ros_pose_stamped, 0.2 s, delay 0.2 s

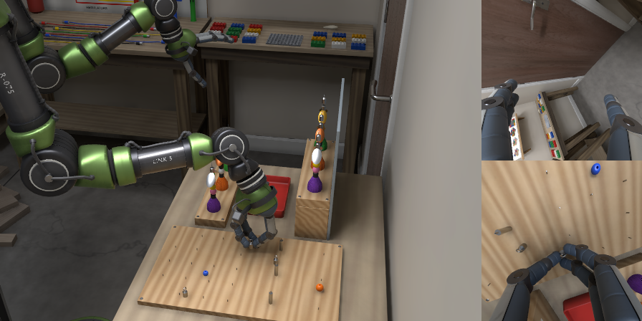R 512 -330 32, -5 5 -100, -64 77 7, 0, tips 0 -9 145, 12 11 147, -12 3 146. L 642 221 226, 83 0 -56, -56 0 -83, 126, tips 0 75 145, 12 -74 147, -12 -74 147. Base. Camera 126 -1176 826, 33 78 -53, 92 -40 -1
right_pose: {position: {x: 0.5119, y: -0.3304, z: 0.0318}, orientation: {x: 0.340, y: -0.940, z: -0.032, w: 0.012}}
right_gripper: {position: 0.0000}
right_thumb: {thumb_x: 0.0000, thumb_y: -0.0090, thumb_z: 0.1454}
right_index: {index_x: 0.0115, index_y: 0.0111, index_z: 0.1472}
right_middle: {middle_x: -0.0115, middle_y: 0.0032, middle_z: 0.1458}
left_pose: {position: {x: 0.6417, y: 0.2207, z: 0.2263}, orientation: {x: -0.625, y: 0.626, z: -0.331, w: 0.330}}
left_gripper: {position: 0.1261}
left_thumb: {thumb_x: 0.0000, thumb_y: 0.0752, thumb_z: 0.1454}
left_index: {index_x: 0.0115, index_y: -0.0741, index_z: 0.1465}
left_middle: {middle_x: -0.0115, middle_y: -0.0741, middle_z: 0.1465}
base: {forward: 0.0000, left: 0.0000, turn_left: 0.000}

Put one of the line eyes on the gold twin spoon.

right_pose: {position: {x: 0.5268, y: -0.2734, z: 0.1008}, orientation: {x: 0.348, y: -0.937, z: -0.031, w: 0.012}}
right_thumb: {thumb_x: 0.0000, thumb_y: -0.0052, thumb_z: 0.1440}
right_index: {index_x: 0.0115, index_y: 0.0051, index_z: 0.1452}
right_middle: {middle_x: -0.0115, middle_y: 0.0029, middle_z: 0.1449}
left_pose: {position: {x: 0.6416, y: 0.2209, z: 0.2263}, orientation: {x: -0.625, y: 0.626, z: -0.331, w: 0.330}}
base: {forward: 0.0000, left: 0.0001, turn_left: 0.000}
